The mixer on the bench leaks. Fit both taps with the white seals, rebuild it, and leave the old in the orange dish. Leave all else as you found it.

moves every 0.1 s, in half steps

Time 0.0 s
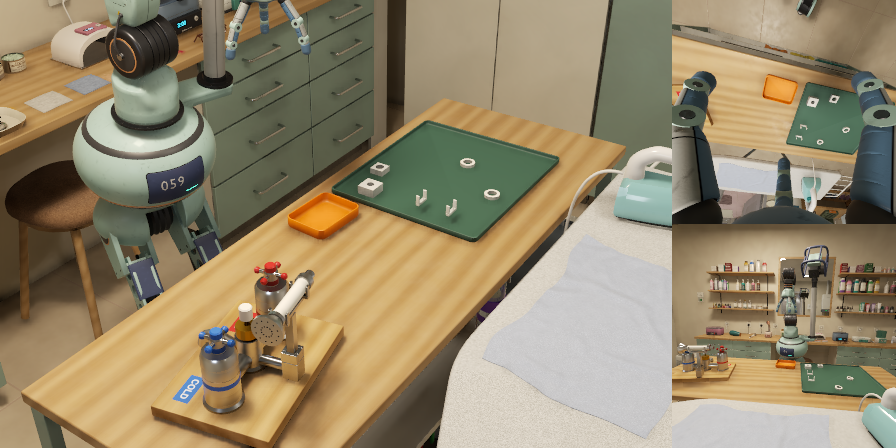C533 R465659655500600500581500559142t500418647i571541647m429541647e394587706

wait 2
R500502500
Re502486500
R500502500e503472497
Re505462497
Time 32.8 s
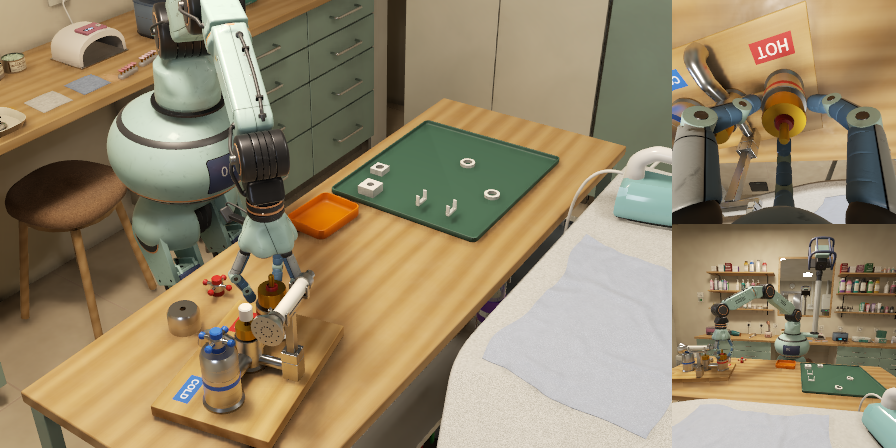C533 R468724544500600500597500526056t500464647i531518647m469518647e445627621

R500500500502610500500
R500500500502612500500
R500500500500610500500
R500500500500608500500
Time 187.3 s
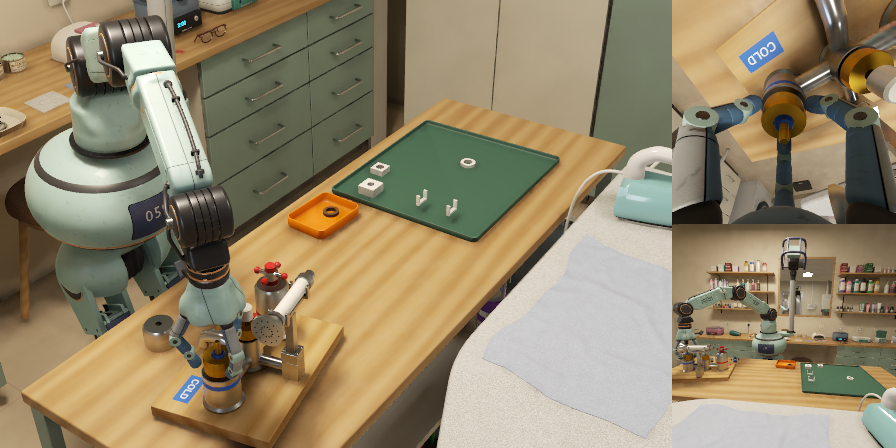C533 R450725503500600500600500498052t500465647i529517647m471517647e419631578

R500500500500610500500t500505500i496497500m504497500
R500500500500606500500m504497500
R500500500500596500500t500505500m504497500
R500500500500546500500t500501500i495498500m505498500
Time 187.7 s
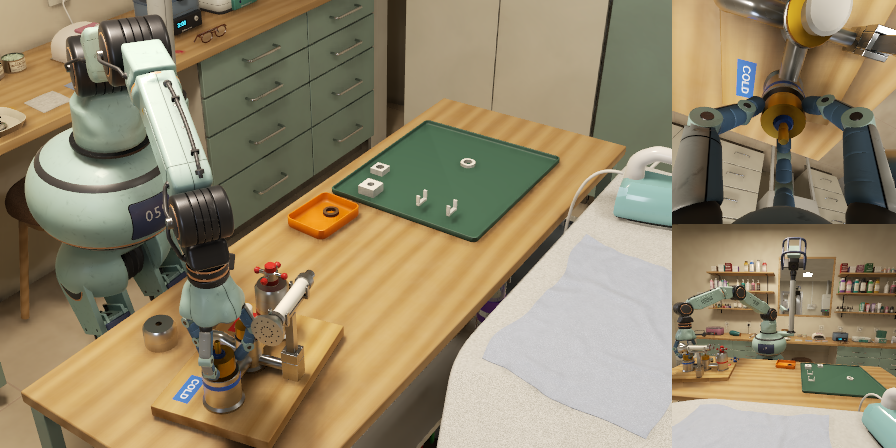C533 R450725503500600500574500433045t500469647i527515647m474515647e419631578

R500500500500488500500t500503499i497499499m503499499
R500500500500438500500t500507498i492496497m508495497
R500500500500406500500t500511496i488492494m512493494
R500500500500392500500t500512496i486491494m514492494
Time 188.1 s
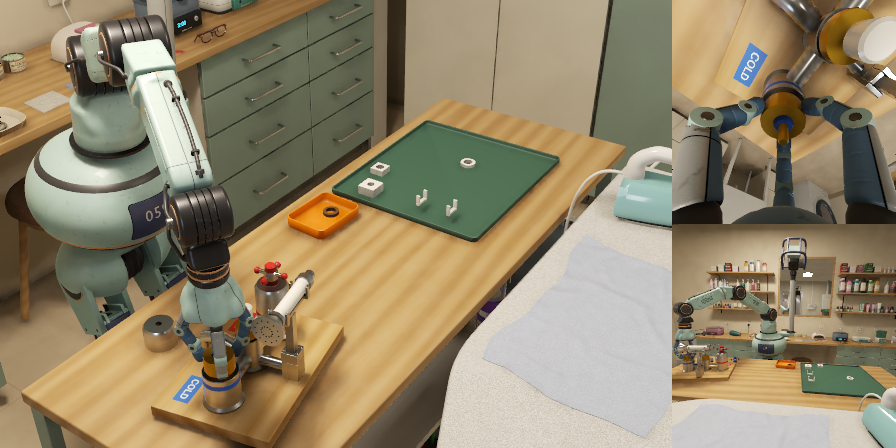C533 R450725503500600500598500478042t500470646i525515646m475514646e419631578

R500498500500390500500t500512496
R500498498500390500500
R500498498500398500500t500509497i490494496m510494496
R500498498500438498500t500503499i496498499m503498499
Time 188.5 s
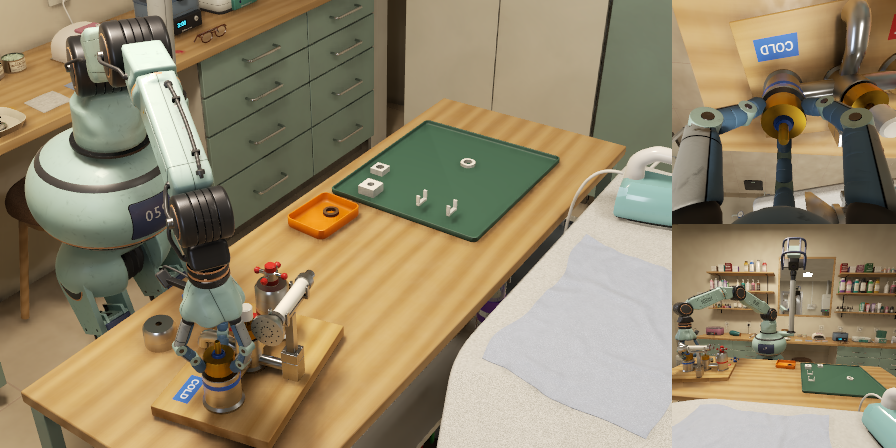C533 R450725503500600501589500546042t500470646i525515646m475515646e419631578

R500498498500482498500t500499500i501500500m499500500
R500498498498514500500t500496500i502501500m497501500
R500500500500536500500t500495500i503502500m496502500
R500500500500568500500
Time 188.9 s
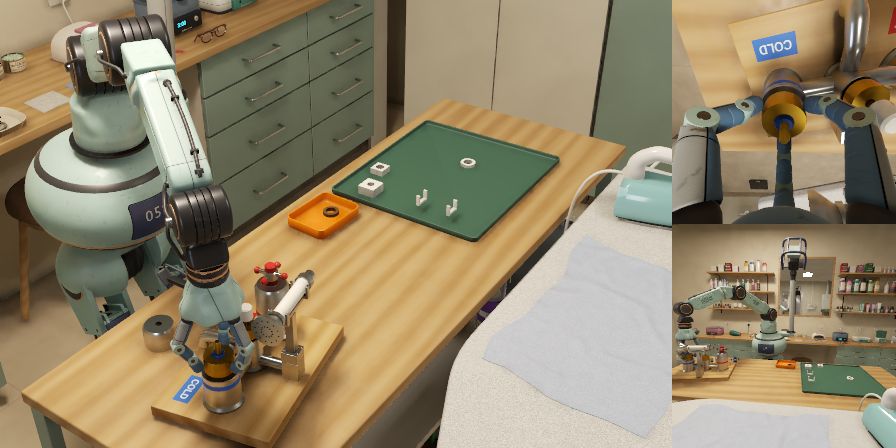C533 R450725503500600500593499536050t500466646i528516647m472516646e418631578

R500500500500596500500t500498500
R500500500500606500500i502501500m498501500
R500502500502608500500t500505500i496497500m504498500
R500502500502606500500
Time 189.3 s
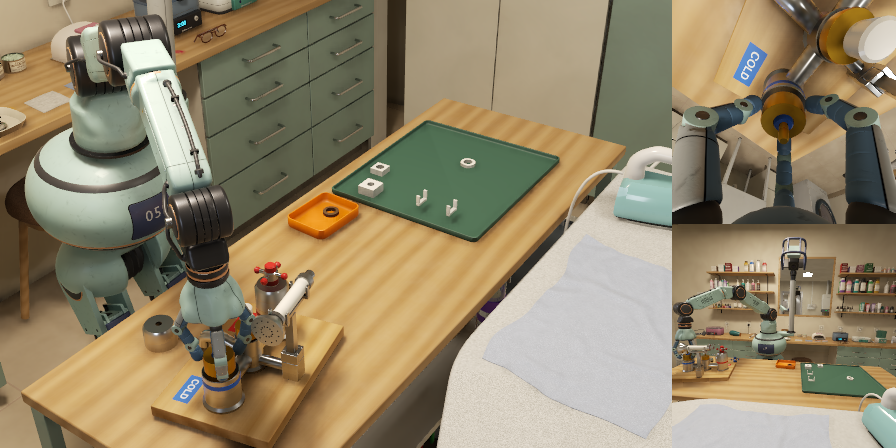C533 R450725503501600500591500458049t500467646i528516647m472517646e418631578

R500500500500596500500
R500498500500544500500t500500501i495497500m504497500
R500500500500488500500t500501500i498499500m500499500
R500500500500438500500t500505498i493497497m506496498
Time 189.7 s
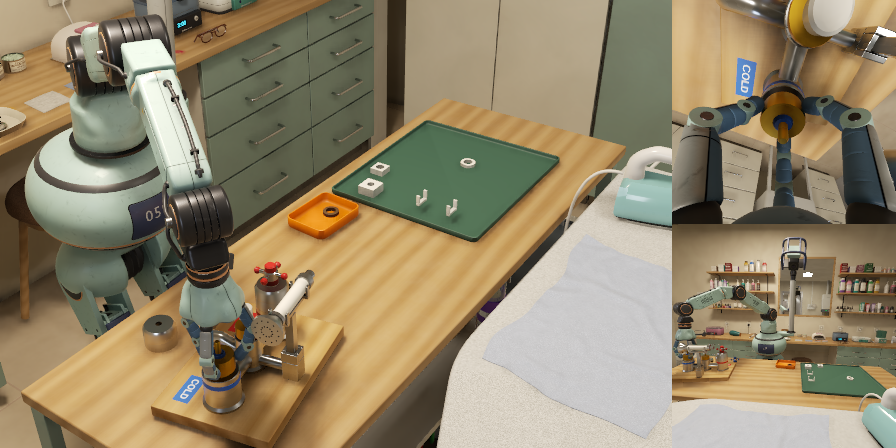C533 R450725503500600500582500443045t500468647i526515647m474515647e418631578

R500500500500404500500t500510497i489493495m511494496
R500500500500392500500t500513495i486491493m514493494
R500498500500390500500t500512496i487490494
R500498500500390500500
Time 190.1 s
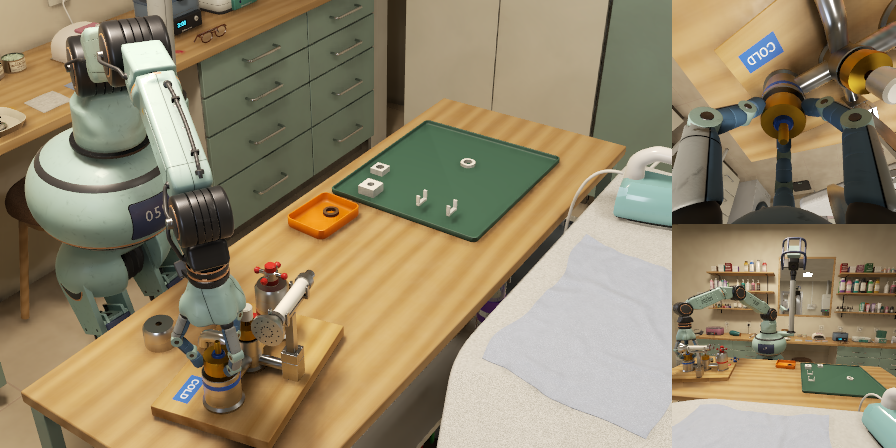C533 R450725503500600501598500519042t500470646i524515646m476514646e418631578

R500498500498400500500t500508497i490492496m510495496
R500498498498438500500t500503499i497497499m503498499
R500498498500484500500t500499500i501501500m499500500
R498498498500514500500t500497500i502502500m497501500
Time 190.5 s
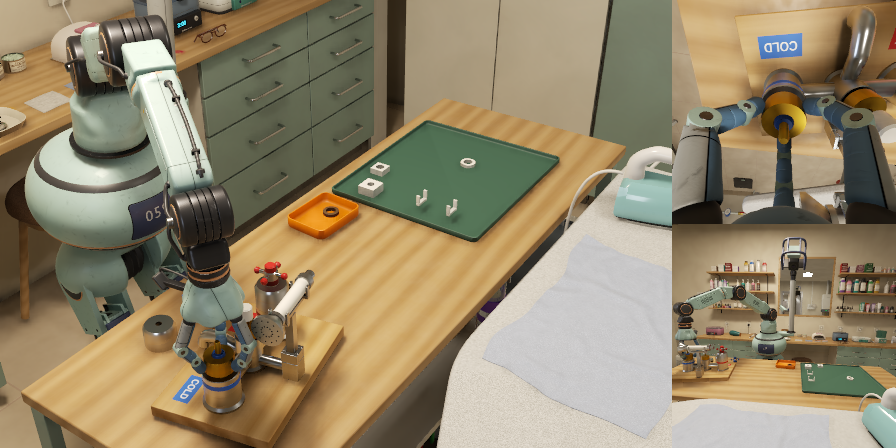C533 R450725503500600500585500552045t500469646i526516647m475515646e419631578

R498500500500536500500t500495500i503502500m496502500
R500500500500568500500t500496500
R500500500500594500500t500499500
R500500500500606500500i502501500m498501500
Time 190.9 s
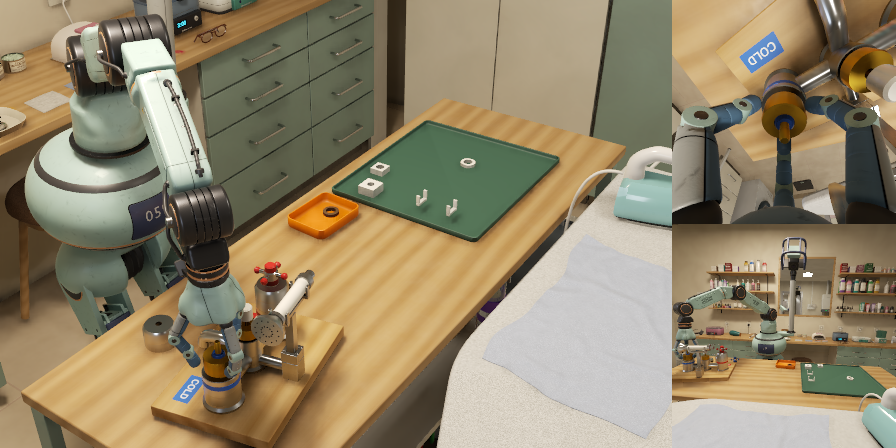C533 R450724503500600500600500499052t500465646i529518647m471517646e418631578

R500500500500608500500t500504500i496496499m504498500
R500502500502608500500t500504500i496496499m504498500
R500502500502594500500t500504500i496497500
R500500500500546500500t500504500i501500500m504498500
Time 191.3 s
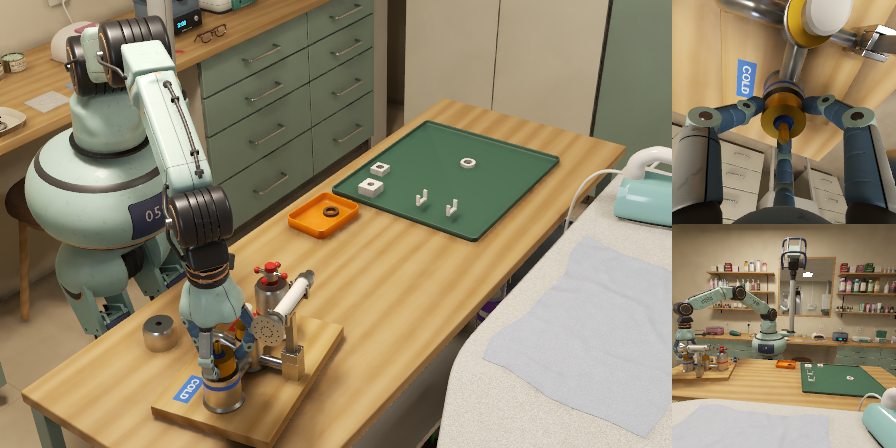C533 R450725503500600501574500433045t500468646i527515647m474516646e418631578

R500498500500488500500t500501500i498499500m502498500
R500498500500436500500t500505498i492496497m507495497
R500500500500406500500t500509497i487493495m513493495
R500500500500394500500t500511496i486491494m514493494
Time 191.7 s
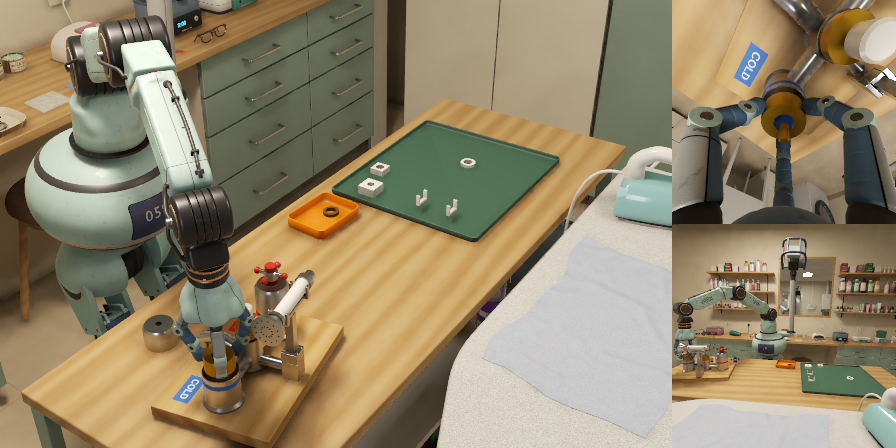C533 R450725503500600501595500469043t500470646i525515646m475514646e418631578

R500500500500392498500t500510497i487491495
R500498500500390498500m513494495
R500498500498400500500t500507498i491493497m510496497
R500500500498440500500t500502499i497498499m503498499
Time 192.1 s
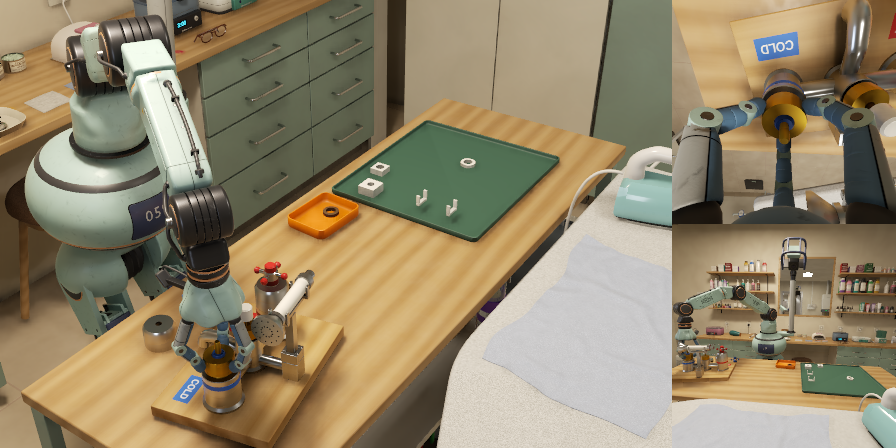C533 R450724503500600500586500551042t500470646i526515646m475514646e418631578

R500500500500482500500t500499500i501500500m499500500
R500500500500514500500t500497500i502502500m497501500
R500500500500536500500t500496500i503502500m497502500
R500500500500568500500
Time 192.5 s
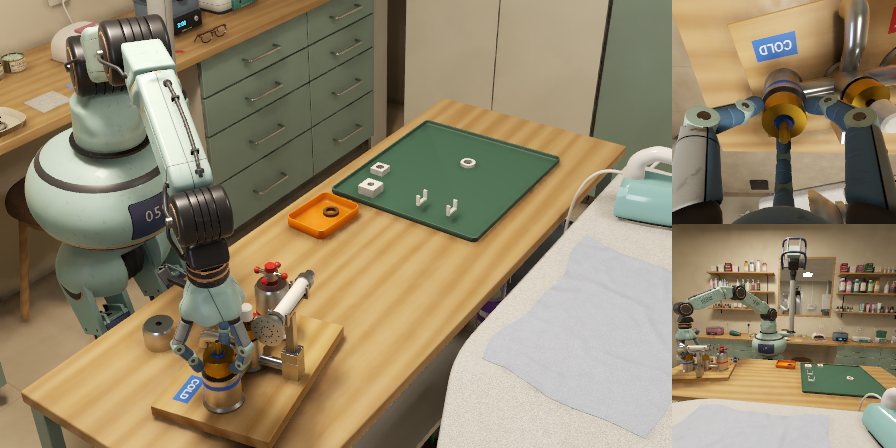C533 R450724503500600500591500542048t500467646i528517646m473515646e418631578

R500500500500594500500i502501500m497502500
R500500500500608500500
R500500500500610500500t500504500i496497500m504498500
R500500500502608500500i496497500m504498500
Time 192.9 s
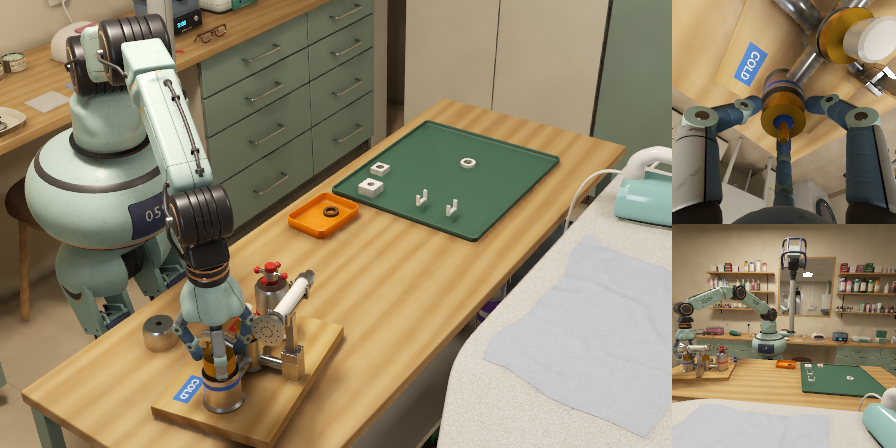C533 R450724503500600500591500459049t500467646i528517646m472516646e419630578

R500500500502596500500
R500500500500546500500t500499500i496497500m504498500
R500500500500486500500t500501500i499499500m501500500
R500500500500438500500t500505499i494497498m506496498
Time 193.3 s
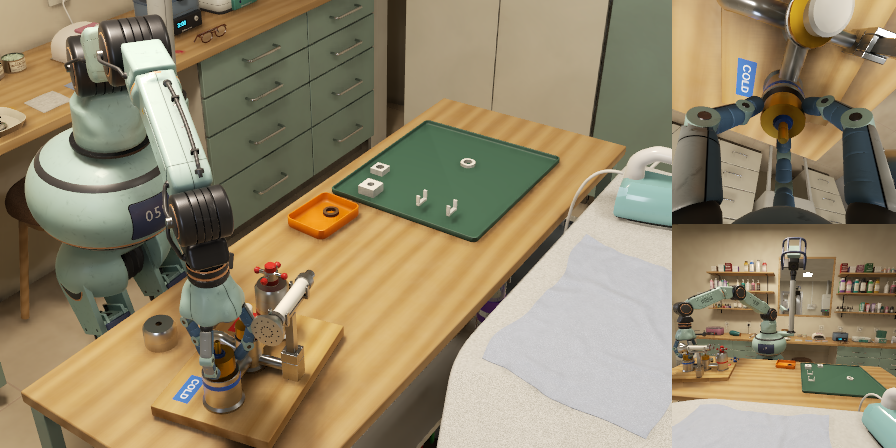C533 R450724503500600500578500438045t500467646i526515647m474515647e418631578

R500500500500406500500t500510497i489493495m511494495
R500500500500392500500t500511497i486491494m514492494
R500498500500390500500
R500498500498390500500m513494495
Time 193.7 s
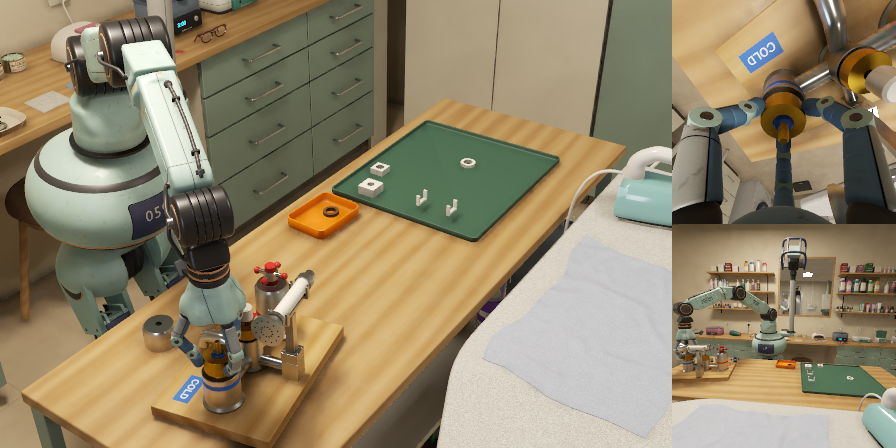C533 R450725503500600501598500519042t500470646i525515646m475514646e419631578

R500498500498398498500
R500498498500436498500
R498498498500478500500
hold
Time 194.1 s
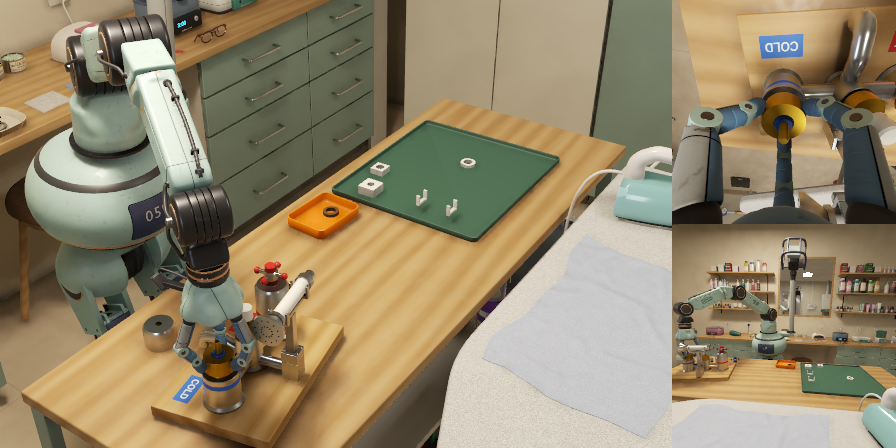C533 R450724503500600500583500555042t500470646i525516646m476514646e418631578

hold
R500498500500504500500t500507498i490493496m510495497
R500498500500508500500t500502499i497497499m503498499
R500498500500518500500t500499500i501501500m499500500
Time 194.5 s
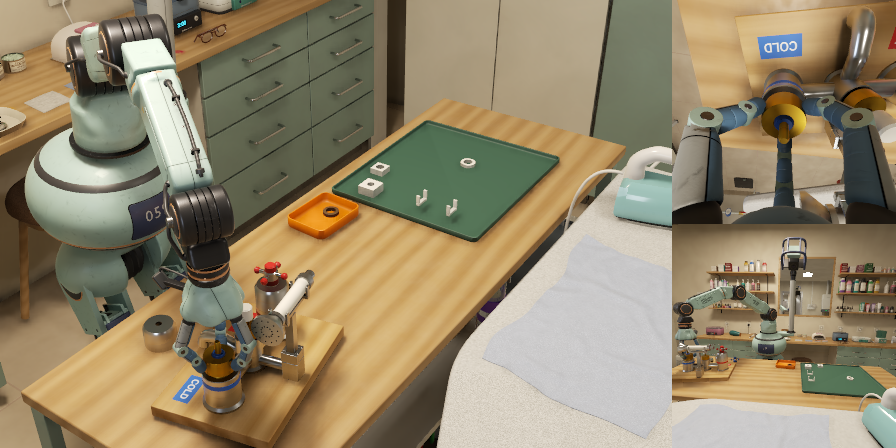C533 R450724503500600500586500552043t500470646i526516647m475515646e419630578

R500498500500536500500t500497500i502502500m497501500
R498500500500568500500t500496500i503503500m496502500
R498500500500594500500i502502500
R500500500500604500500t500499500
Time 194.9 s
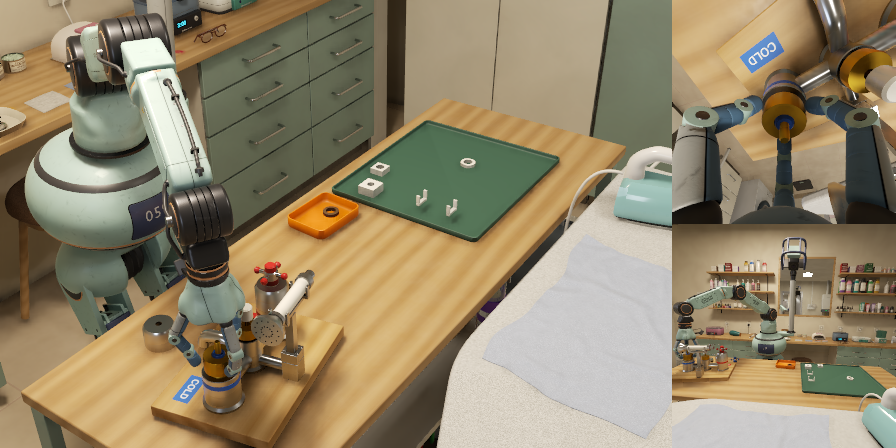C533 R450724503500600500600500498051t500466646i528518647m472517646e418630578

R500500500502608500500t500504500i496496500m504498500
R500502500502606500500i496496500m504497500
R500502500500594500500t500504500
R500500500500544500500t500504500i500499500m499500500
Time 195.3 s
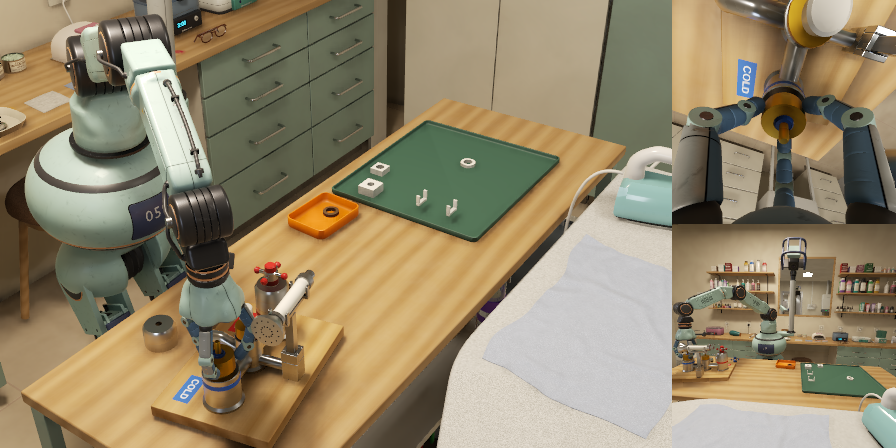C533 R450724503500600500574500433045t500469647i527515647m474516647e418631578

R500498500500488500500t500502499i495498498m503498499
R500500500500438500500t500507498i490495496m509494497
R500500500500406500500t500510496i485491494m515492494
R500498500500394500500
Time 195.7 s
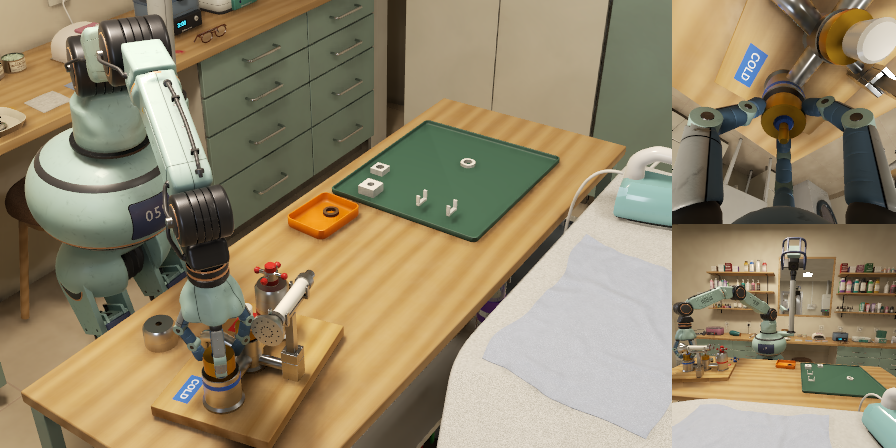C533 R450724503500600500595500468043t500470646i525516646m475514646e418631578

R500498500500390500500
R500498500500390498500
R500498500500398498500t500507498i490493497m510495497
R500498500498436500500t500502499i497498499m503498499
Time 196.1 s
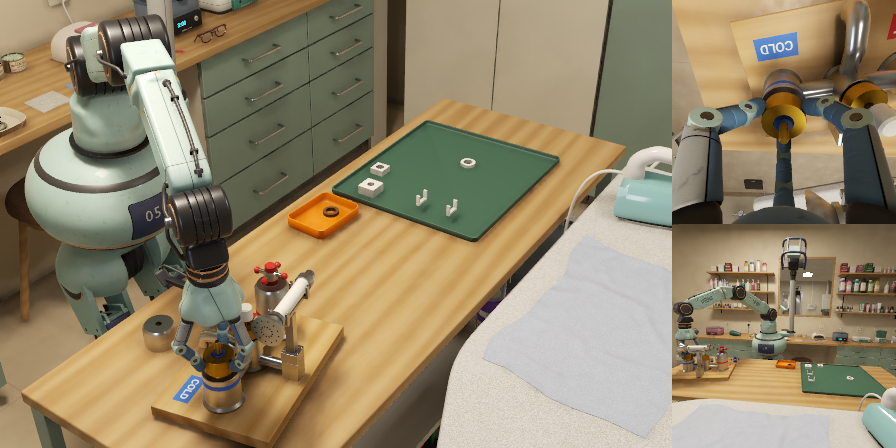C533 R450724503500600500586499551043t500470646i525515646m475514646e418631578

R500498500498482500500t500499500i501501500m499500500
R500500500500514500500t500497500i502502500m497501500
R500500500500536500500t500496500i503502500m497502500
R500500500500568500500m497502500
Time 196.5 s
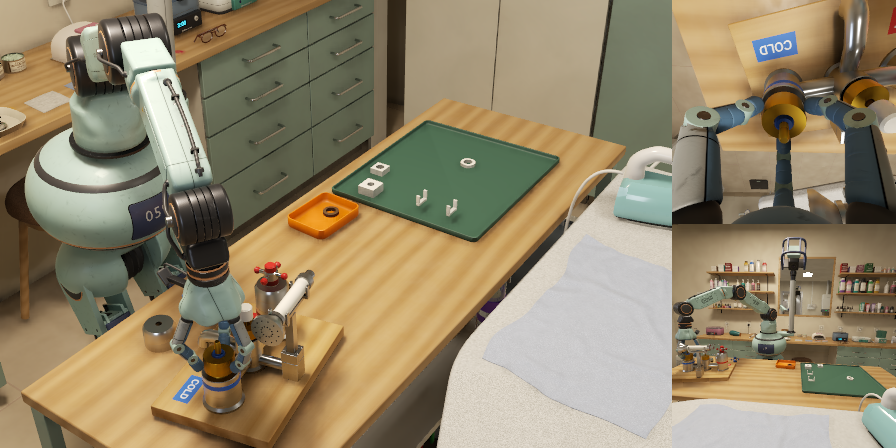C533 R450724503500600500593500537049t500467646i528517647m472516646e418630578

R500500500500596500500i503501500m497502500
R500500500502608500500
R500500500502610500500t500504500i496496500m504498500
R500500500500606500500i496497500m504498500
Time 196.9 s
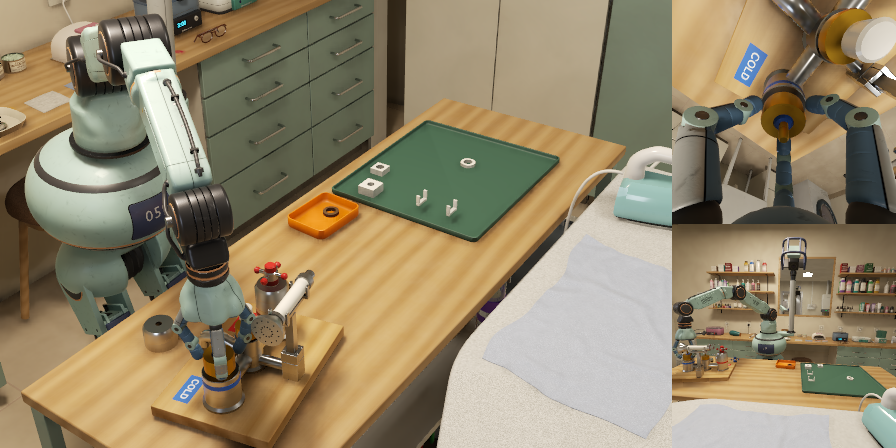C533 R450724503500600500591500459049t500467646i528517647m472516646e418630578

R500500500500594500500i496497500
R500500500500546500500t500504501i495497500m504498500
R500502500500488500500t500499500i499500500m501499500
R500500500500438500500t500503499i495497498m505497498
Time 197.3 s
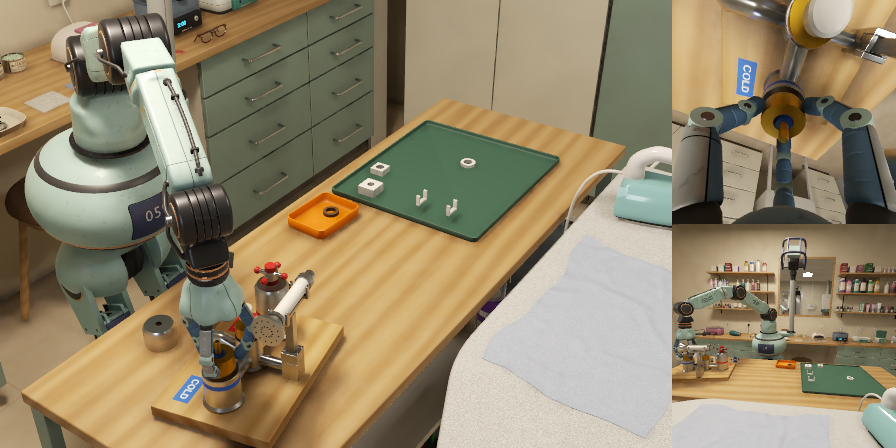C533 R450724503500600500582500443045t500468647i525516647m473515647e418630578

R500500500500404500500t500508497i490493495m510495496
R500500500500392500500t500511496i486490493m514493494
R500500500500392500500i487490494m514494495
R500498500500392500500
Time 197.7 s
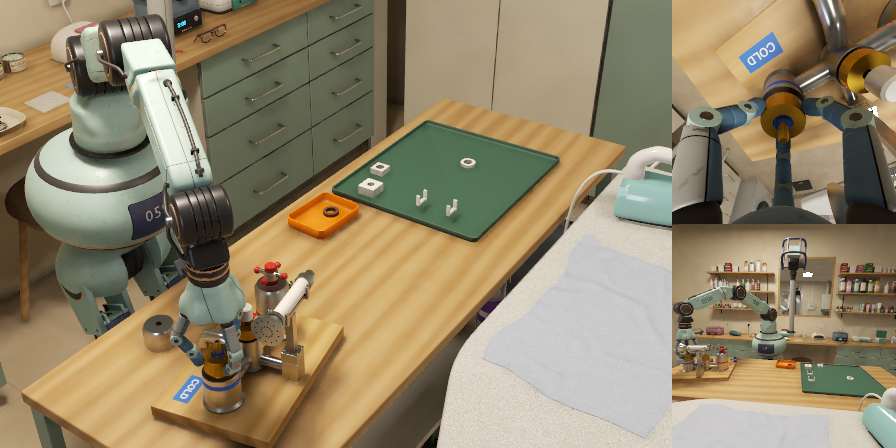C533 R450724503500600500600500509042t500470646i525515646m475514646e418631578

R500498498500398500500t500507498i490493496m510496497
R500498498500438500500t500502499i496498499m503498499
R500498500498484500500t500499500i500501500m499500500
R500500500498514500500t500497500i502502500m497501500
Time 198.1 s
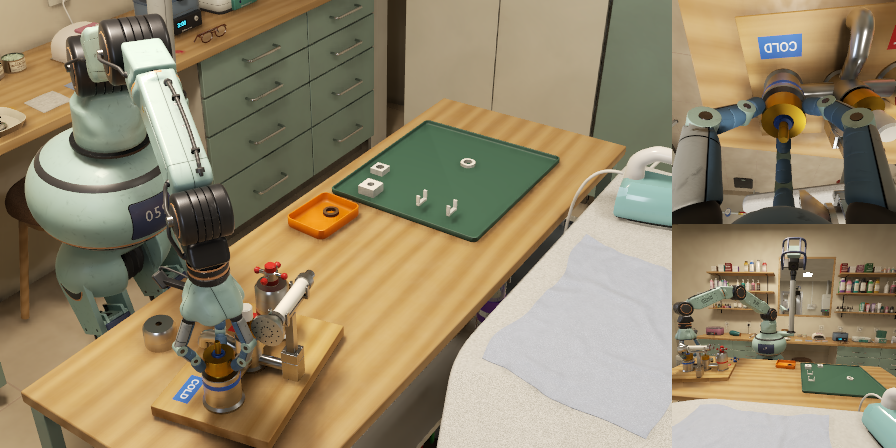C533 R450724503500600500585500552045t500469646i526516647m474514646e419630578

R500500500500536500500t500496500i503502500m497502500
R500500500502568500500m497501500
R500500500500594500500t500499500i503501500m497501500
R500500500500606500500t500499500m498501500
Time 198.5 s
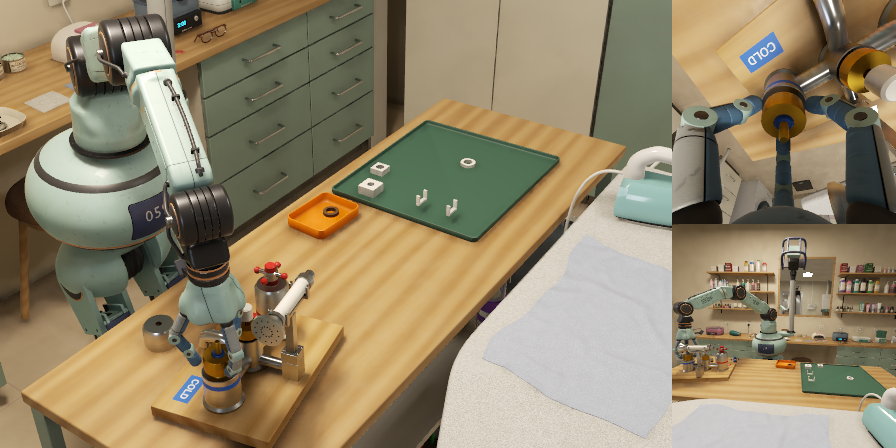C533 R450724503500600500600500498052t500466646i529517647m471516646e419630578

R500500500500608500500t500503501i496497500m504499501
R498502500500606500500i496497500m504499501
R500500500500596500500t500504500
R500500500500544500500t500505500i496497500m505497500
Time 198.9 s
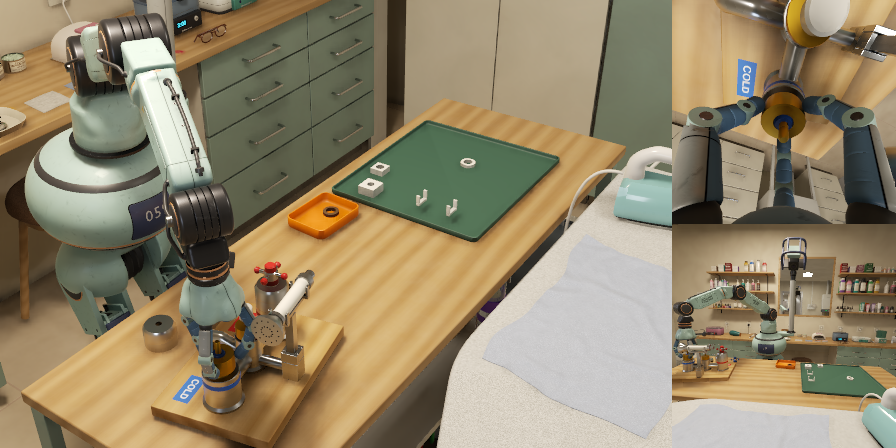C533 R450724503500600500574500433046t500468647i527515647m473515647e418630578

R500500500500488500500t500503500i499500500m505497500
R500500500500438500500i497499499m504498499
R500500500500404500500t500506498i492495497m509496497
R500500500500394500500t500510496i486491494m514493494
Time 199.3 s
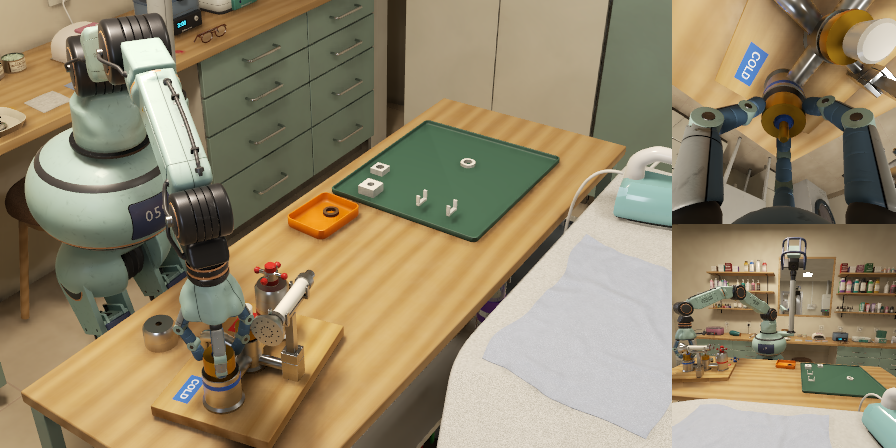C533 R450724503500600500598500478043t500470647i526515647m475514647e418630578

R500500500500392500500t500511496i485490494m515493494
R500500500500390500500i486490494m515493494
R500500500500398500500t500508498i490493496m511495496
R500500500500438500500t500503499i496498499m504498499
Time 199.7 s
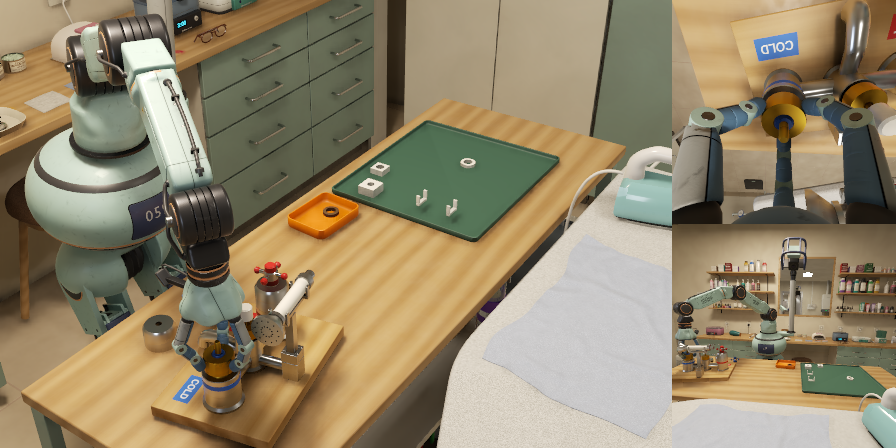C533 R450724503500600500586500551042t500470646i525515646m475514647e418630578

R500500500500482500500t500499500i501501500m499500500
R500500500500516500500t500497500i503502500m497502500
R500500500500536500500t500495500i504502500m495502500
R500500500500566500500t500494500i505502500m494503500
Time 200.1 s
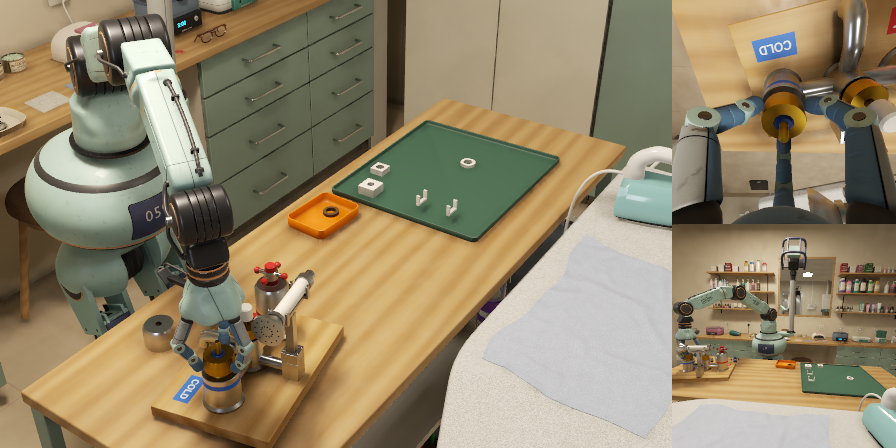C533 R450724503500600500593500537050t500466647i528517647m472516647e418630578

R500500500500596500500t500497500i503501500m496502500
R500500500500608500500
R500500500500608500500t500505500i496497500m506497500
R500500500500608500500m506497500
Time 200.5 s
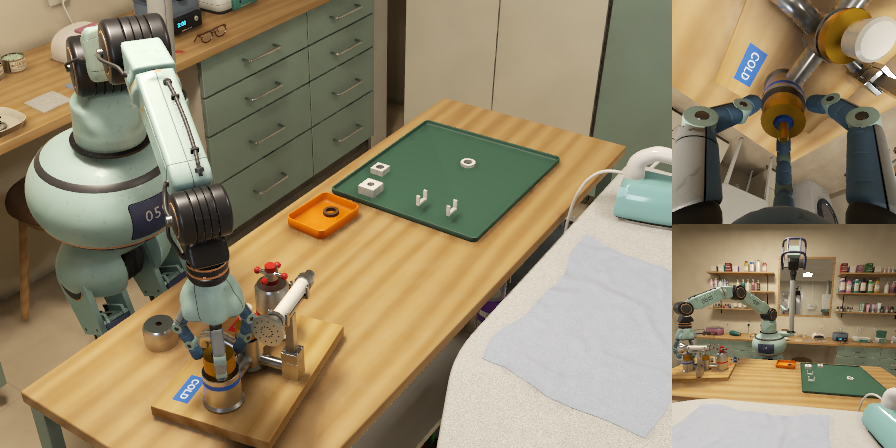C533 R450724503500600500594500467054t500465647i530518647m469517647e418630578

R500500500500594500500t500505500i496497500
R500500500500544500500t500505500i495498500m506497499
R500500500502488500500t500501500i495498500m501499499
R500500500500442500500i499500500m502499500
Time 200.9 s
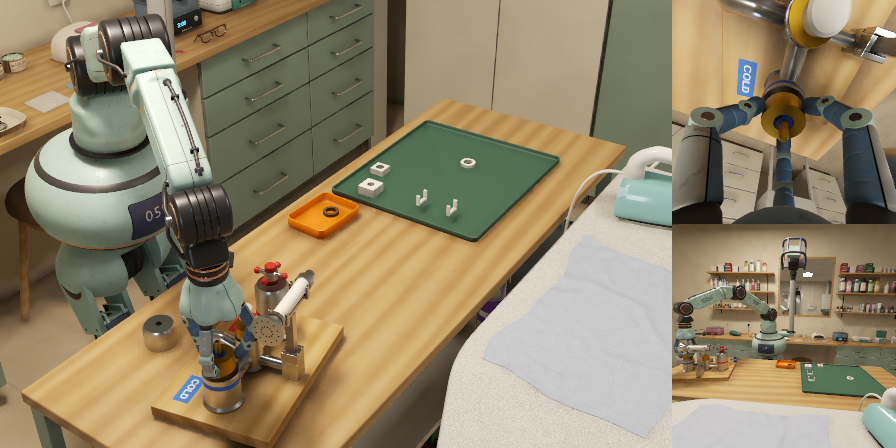C533 R450724503500600500582500442045t500469647i525516647m474514647e418630578

R500500500500412500500t500505498i495496497m508497497
R500498500500400500500t500510497i490492496m513494496
R500498500500398500500t500513496i486490494m516492494
R500498500500398500500t500512496
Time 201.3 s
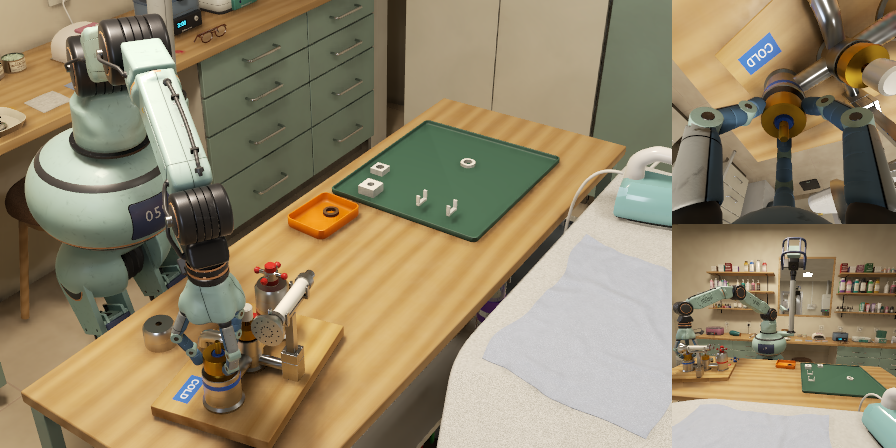C533 R450724503500600500599500513042t500470647i526514646m476514647e418630578

R500498500500404500500m514492494
R500498500500440500500
R500496500
hold
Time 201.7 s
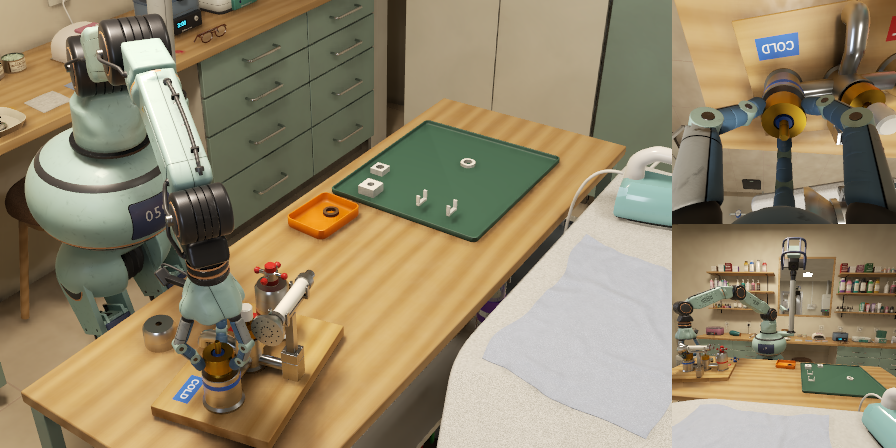C533 R450723503500600500588500548042t500470646i526514646m476514646e418630578

hold
R500500500500500500500
hold
R500496500t500512496i484491494m514491494
R500480500t500513495i483490492m515490493
R498460500
